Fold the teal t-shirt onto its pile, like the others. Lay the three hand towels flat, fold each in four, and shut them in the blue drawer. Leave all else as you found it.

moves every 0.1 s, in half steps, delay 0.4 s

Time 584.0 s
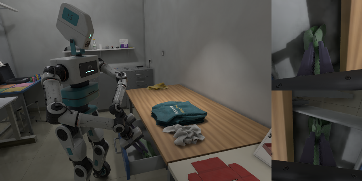C517 R509660439548585524416552484010e406578413 L500660475553585500583449523010e472569542

R479524496496498518500 L481524494495502516500
R482524496496498518500 L482522496496502518500
R484522495495500516500 L485522496496500518500
R485520496495500516500 L485522496495500516500
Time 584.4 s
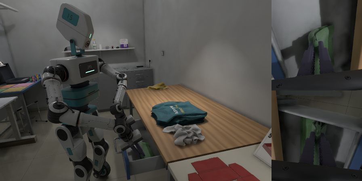C517 R504664438538590522411542482010e409576414 L495665474544590497588458523010e472572544

R486520495496498515500 L486520495494500515500
R488518497496498515500 L488518497495502514500
R488518497496500515500 L489518498496502515500
R490518497496500515500 L490518497496500515500
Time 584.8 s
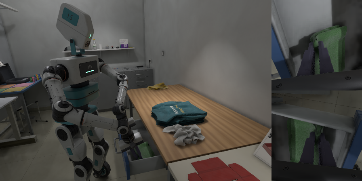C517 R500669437528594520407531481010e412577417 L492669474533594495592469524010e472574545

R492518499497498512500 L492518499497500512500
R492516499497500512500 L492516499497502512500
R493512498497500510500 L494510499
hold
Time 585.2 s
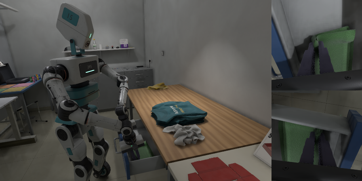C517 R497673437517597518404520479010e417578421 L489673473523597491595480524010e472576547

hold
hold
R498506497500500503510 L500508503501500504510
R499506498500500507516 L501508504500500507516
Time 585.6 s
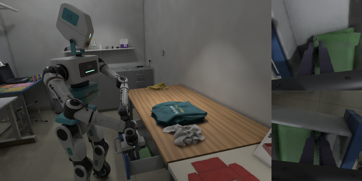C517 R496675437509598516403513479010e422578425 L488675472515598489596487523010e471578548

R502506499497498510500 L501506504500500510500
R503504498497498510528 L504506505500500510528
R503500500497498510500 L506500505499500508500
R507490502499500508512 L507488502499500508503
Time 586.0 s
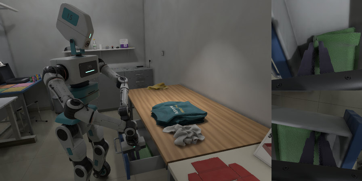C517 R496676436509598516403512478010e422578425 L488676472515598489597488523010e471578548

R507474502498500507500 L510476503499500506500
R508462501 L508464501500500503500e519476508
R506452501500500503500 L506450501500500503500e524468512
R507444500 L506442501e524468515
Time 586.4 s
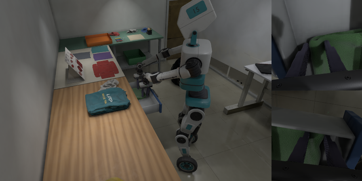C534 R503781680499599485595506529038e573683690 L514781644491599512405495470038e536684569

R491440497500500500503 L492438496499500498503e478468485
R489436495501500502500 L491438494497500499504e480464487
R489432495 L489434490497500502500
R488430493501500502500 L489430490497500502500
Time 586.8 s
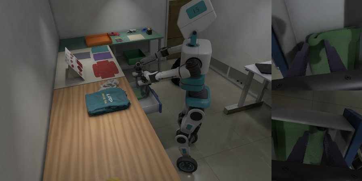C534 R502771679502599486596502529039e570678691 L512771643494599512405498470039e531678566

R486424493502500503500 L487424487
R486420493502500503503 L487422484496500501500
R484416494 L488416482
R485420491501500502500 L489420483497500499503e486454485
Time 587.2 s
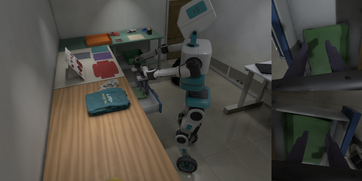C534 R500759679501599487596502529042e571673695 L511759642494599511405497470043e528672563

R490450492 L491450489498500501500e492468491
L498484497e497488499
L500500500
hold
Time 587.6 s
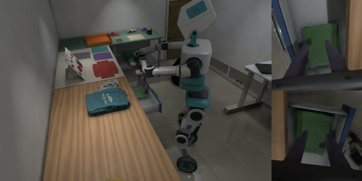C534 R496741677499599488596504529045e570664698 L508741639493599509405496470043e524663559

R500498500
hold
hold
hold
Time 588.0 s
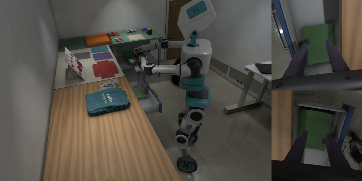C534 R495735676499599489596505529045e570662698 L507735637492599508405495470046e522658558

R507478503503508501500 L502472482
R514454507504516502500 L504444462
R517444508506518501500 L502432456501500502500
R519446507504516499500 L505434456
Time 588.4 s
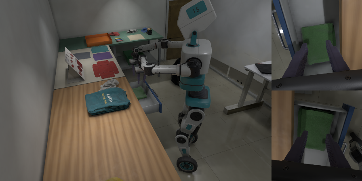C534 R495735676499599489596505529045e570661698 L507735637492599508405495470046e522658558

R519446507504516499500 L503434457501500502500
R517446508506518501500 L503434457
R516444506506518501500 L505434456e496460457
R516450506504516499500 L505440461498500501500
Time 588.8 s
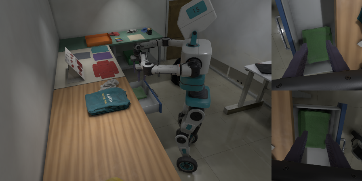C534 R498725677496600492598505519045e573658702 L507723630491599509405494470046e520654550

R511470505 L502464477
R504490502502502499500 L500488493
hold
R500502500500500500500
